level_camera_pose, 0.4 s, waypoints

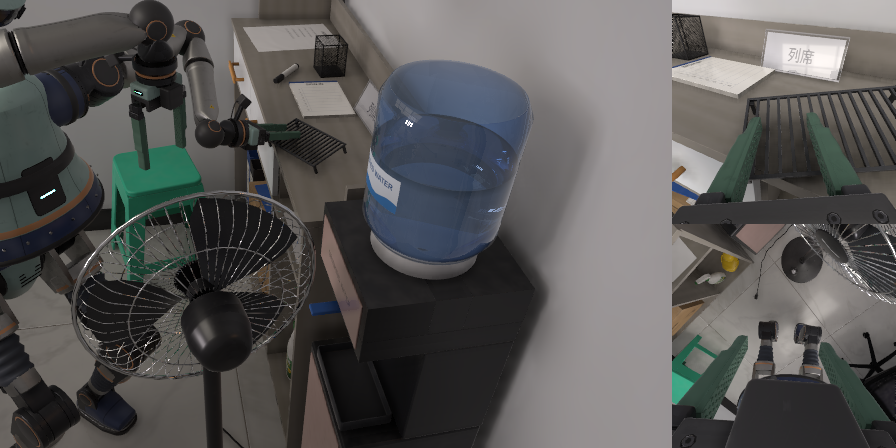R -247 607 956, 0 100 0, -51 0 -86, 80. L -46 818 1431, 78 23 58, 62 -14 -77, 50. Camera 1768, 6 61 79, 100 -9 0
R438652489500600500449500414080 L488705608578523558562486423050

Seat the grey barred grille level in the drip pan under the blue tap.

L489706608578523558562486423041
